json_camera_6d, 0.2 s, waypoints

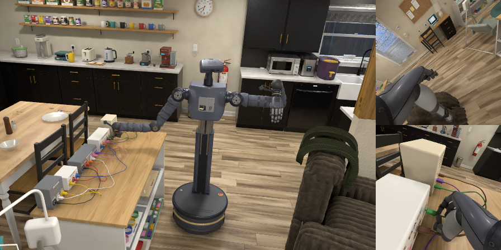R -647 116 2495, -42 78 46, 22 -40 89, 0, tips 16 37 106, 19 53 108, 7 45 63, -10 43 56, -22 42 51. L 558 -51 1906, -4 91 42, 12 -41 90, 96, tips 15 12 123, 21 -106 124, 4 -106 125, -13 -107 122, -28 -104 102. Base. Camera 1198, 4 -91 -42
{"right": {"position": [-0.647, 0.116, 2.495], "rotation": [-0.881, -0.473, 0.008, 0.225, -0.402, 0.887], "gripper": 0.000, "thumb": [0.016, 0.037, 0.106], "index": [0.019, 0.053, 0.108], "middle": [0.007, 0.045, 0.063], "ring": [-0.010, 0.043, 0.056], "little": [-0.022, 0.042, 0.051]}, "left": {"position": [0.558, -0.051, 1.906], "rotation": [-0.992, -0.088, 0.094, 0.122, -0.410, 0.904], "gripper": 0.096, "thumb": [0.015, 0.012, 0.123], "index": [0.021, -0.106, 0.124], "middle": [0.004, -0.106, 0.125], "ring": [-0.013, -0.107, 0.122], "little": [-0.028, -0.104, 0.102]}, "base": [0.000, 0.000, 0.000]}

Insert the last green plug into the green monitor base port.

{"right": {"position": [-0.663, 0.112, 2.495], "rotation": [-0.877, -0.480, -0.002, 0.218, -0.401, 0.890], "gripper": 0.000, "thumb": [0.019, 0.046, 0.101], "index": [0.021, 0.044, 0.103], "middle": [0.007, 0.045, 0.063], "ring": [-0.010, 0.043, 0.057], "little": [-0.021, 0.042, 0.052]}, "left": {"position": [0.554, -0.053, 1.906], "rotation": [-0.992, -0.085, 0.096, 0.122, -0.410, 0.904], "gripper": 0.096, "thumb": [0.015, 0.012, 0.123], "index": [0.021, -0.106, 0.124], "middle": [0.004, -0.106, 0.125], "ring": [-0.013, -0.107, 0.122], "little": [-0.028, -0.104, 0.102]}, "base": [0.000, 0.000, 0.000]}
